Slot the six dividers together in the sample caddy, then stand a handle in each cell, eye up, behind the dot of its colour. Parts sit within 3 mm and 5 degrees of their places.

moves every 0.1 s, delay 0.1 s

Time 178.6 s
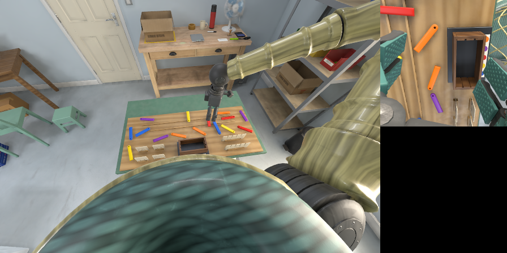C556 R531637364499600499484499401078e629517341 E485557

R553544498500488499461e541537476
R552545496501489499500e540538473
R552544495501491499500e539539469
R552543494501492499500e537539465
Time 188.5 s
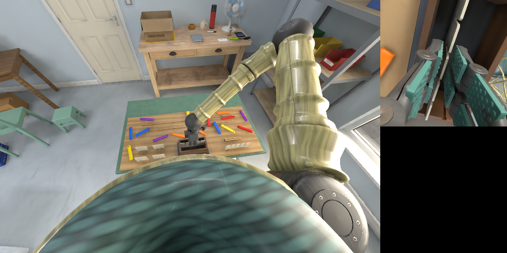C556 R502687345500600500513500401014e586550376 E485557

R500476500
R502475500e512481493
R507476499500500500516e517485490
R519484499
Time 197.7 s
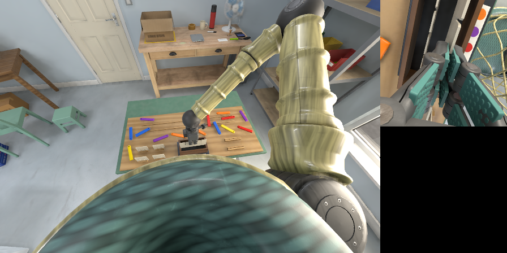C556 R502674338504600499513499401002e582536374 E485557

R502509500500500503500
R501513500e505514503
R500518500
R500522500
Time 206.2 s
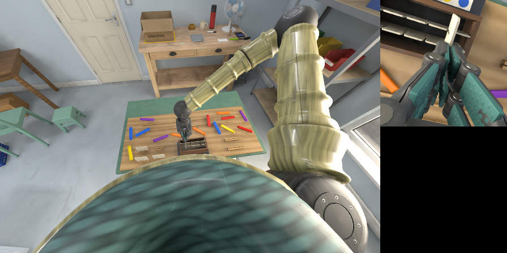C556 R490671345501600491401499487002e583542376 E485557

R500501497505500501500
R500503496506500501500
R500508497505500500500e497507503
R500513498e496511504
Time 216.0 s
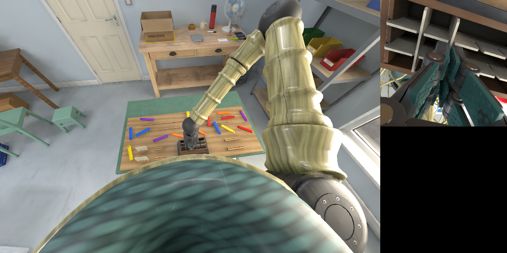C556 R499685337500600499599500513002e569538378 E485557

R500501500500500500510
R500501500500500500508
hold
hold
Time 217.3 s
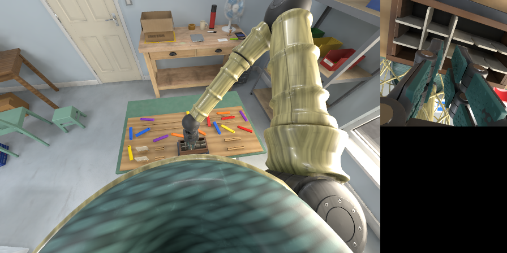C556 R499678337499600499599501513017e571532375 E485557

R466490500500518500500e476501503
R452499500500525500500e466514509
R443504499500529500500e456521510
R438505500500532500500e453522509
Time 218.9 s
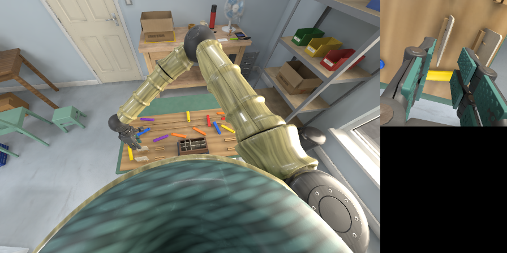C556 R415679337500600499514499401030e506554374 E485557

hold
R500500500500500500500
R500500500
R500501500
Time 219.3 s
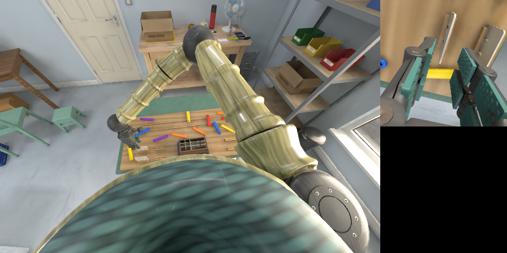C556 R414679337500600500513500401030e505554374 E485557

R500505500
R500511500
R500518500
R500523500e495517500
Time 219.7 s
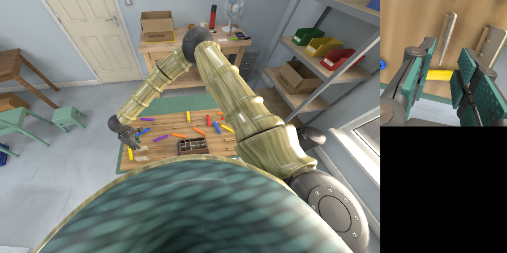C556 R414681337500600500513500401030e505555374 E485557

R501518500
R501510500
R500504500
hold
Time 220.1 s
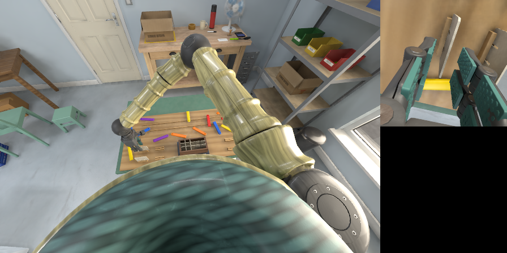C556 R414689337500600500513500401030e503560374 E485557

hold
R500499500500500500470
hold
hold
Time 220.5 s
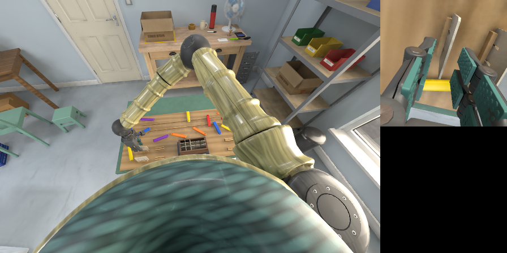C556 R414689337500600500513500401028e503560374 E485557

hold
hold
hold
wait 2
R500494500
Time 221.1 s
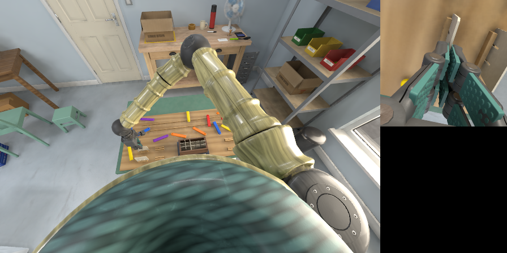C556 R414689337500600500513500401002e503560374 E485557

R500486500
R503478500500502500500e509487502
R507475500500504500500
R518480502499509500500
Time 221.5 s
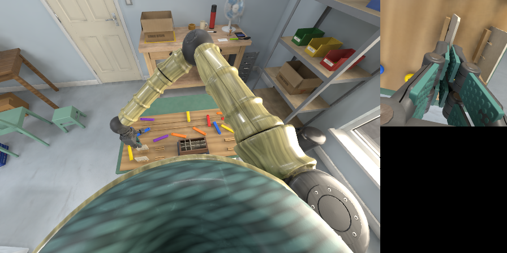C556 R415682337500600500511500401002e505556374 E485557

R530487503499516500500e528486507
R543489505498524499500e539486509
R553489506498529499500e547484509
R558489507498531499500e553483508
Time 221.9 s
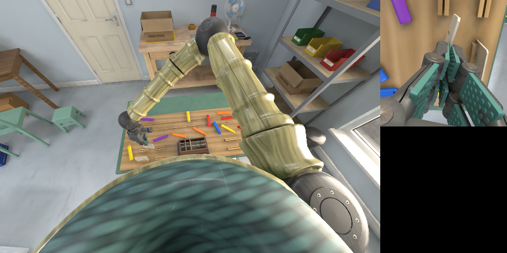C556 R430675339500600498483498402002e517549377 E485557

R558489506498532498500e555485506
R558488507498532498500e557486503
R559489507498532497500e560486501
R559489507498532497500e559486497
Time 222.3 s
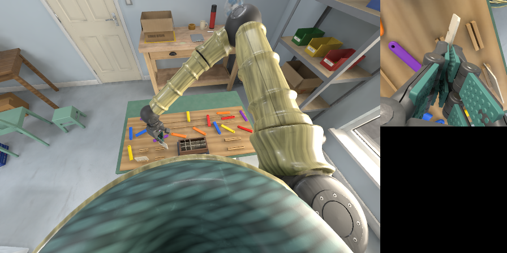C556 R455671342499600496439496421002e542542380 E485557

R559489506498532497500e561487494
R558488507498532497500e565488491
R559489507498531497500e566490487
R558489507498527497500e563490482
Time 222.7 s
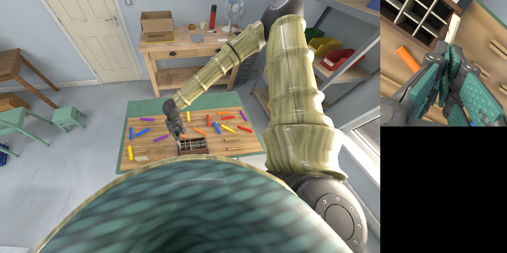C556 R481666345500600492409497459002e569537377 E485557

R555490506499521497500e561492480
R545494505499514498500e550496482
R534500504500507498500e536500487
R520507503500503498500e518504494
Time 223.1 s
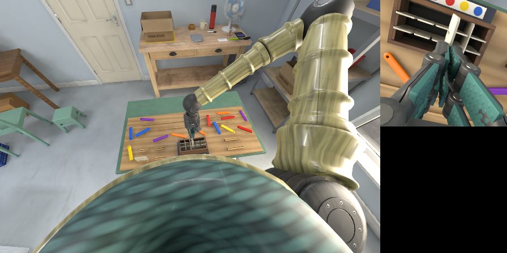C556 R502662347499600491401498485002e595534369 E485557

R509511502
R502508501
hold
hold
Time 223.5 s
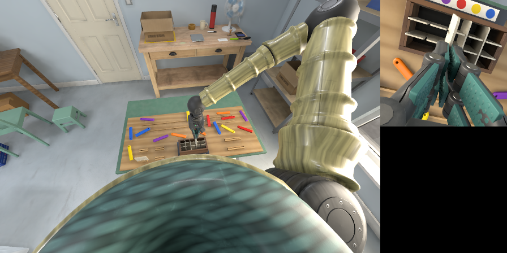C556 R506666347501600491401500487002e600536368 E485557

hold
R500503500
R500507500
R499511500
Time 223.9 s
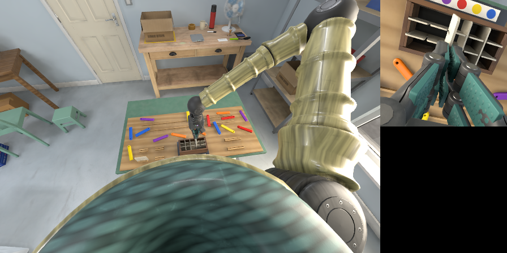C556 R506667347501600491401500487002e600536368 E485557

R499512500
R499508501
R499503501
R500501500501500501500
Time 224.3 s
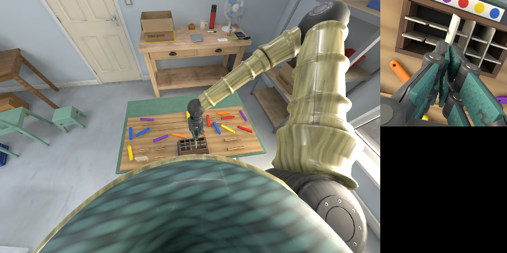C556 R506671347501600491401500487002e598538369 E485557

R500501499503500501500
R500502498505500501500
R500503496506500500500
R500507497504500500500
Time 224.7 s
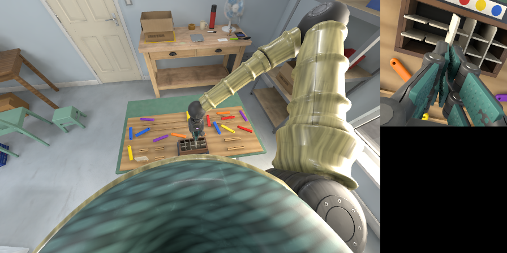C556 R506671347499600496401499487002e598539370 E485557

R500512498502500500500e499512504
R500519499
R500523500
R500522499
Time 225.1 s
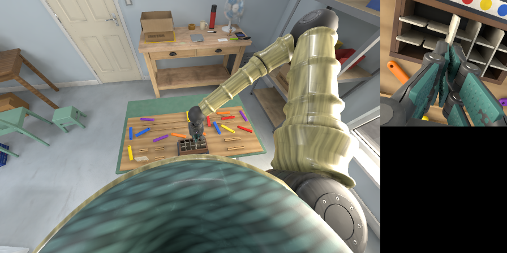C556 R506678346500600499401500487002e596543371 E485557

R500518499
R500512499
R500507499
hold
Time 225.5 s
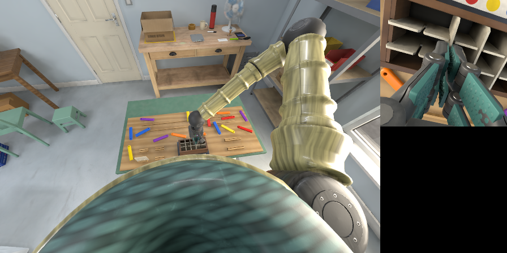C556 R507685346500600499401500487002e593549374 E485557

hold
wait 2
R500500500500500500510
R500500500500500500508
hold
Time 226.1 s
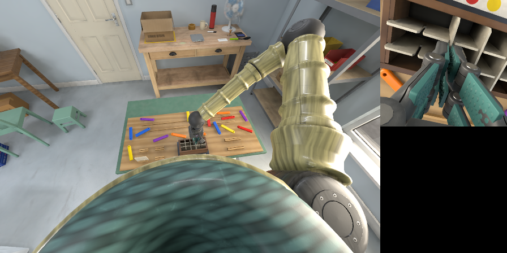C556 R507685346500600499401500487003e593549374 E485557

R499500500
hold
hold
hold
R500494499
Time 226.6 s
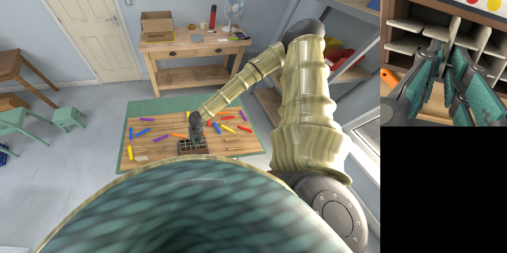C556 R507686346500600499401500487014e593549374 E485557

R500487499
R499481500
R498479499500499500516e507485495
R492479497500496500500e499486497
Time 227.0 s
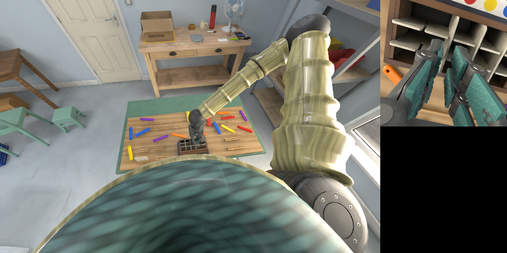C556 R506681346499600499401499487014e594545373 E485557

R483481495500491500500e485486502
R469489491500485500500e463490509
R457499487500479500500e446496515
R448504485500475500500e433501515
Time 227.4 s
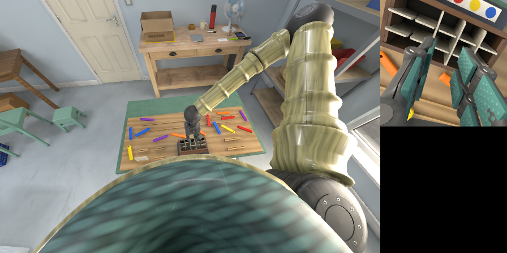C556 R499673344499600499404499473030e587539374 E485557

R443504484500472500500e429501513
R443504482500471500500e430502509
R442503482500471500500e432503505
R442504483500471500500e434504501
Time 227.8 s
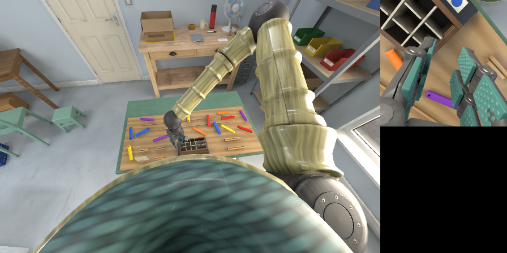C556 R476675337500600499422500437030e557540379 E485557

R443504483500472501500e436504496
R443504483500472501500e441506494
R442503483500471501500e444508492
R443504483500472501500e445509489
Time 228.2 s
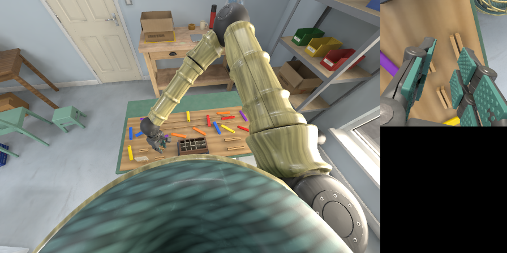C556 R450677330500600500456500410030e528542378 E485557

R443504483500472501500e447510487
R449503485500474500500e456511488
R457502487500478500500e464511489
R470502491500485501500e476508492
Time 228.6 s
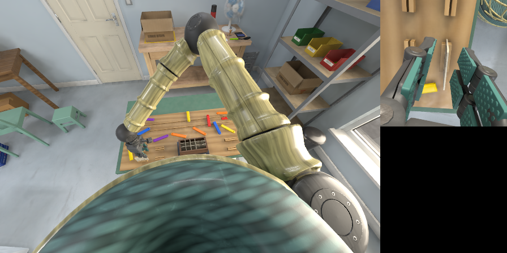C556 R426678323501600499497499400030e505546373 E485557

R482501495500491501500e486505495
R492501498500496501500
R498500500
hold
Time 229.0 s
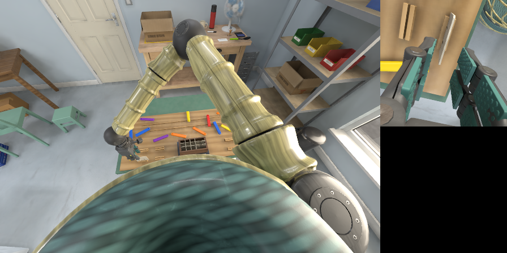C556 R416679320500600499513499401030e498549370 E485557

hold
R500505500
R500511500
R500519500
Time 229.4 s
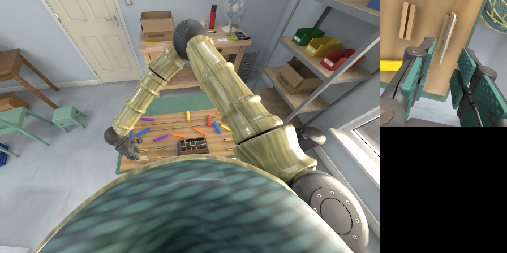C556 R416679320500600499513499401030e497549370 E485557

R500523500e494517500
R500517500e497516501
R500509500e498508500
R500504500
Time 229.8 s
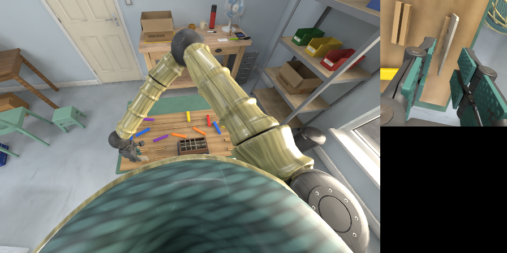C556 R417688320500600499513499401030e496555370 E485557

hold
hold
R500500500500500500470
hold
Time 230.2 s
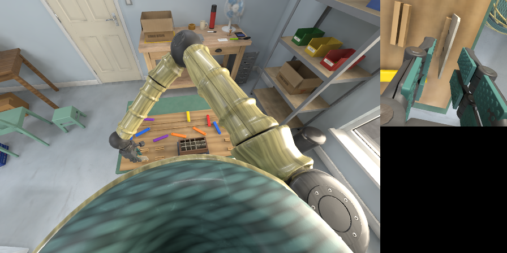C556 R416689320500600499513499401030e495556370 E485557

hold
hold
hold
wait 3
R500493500
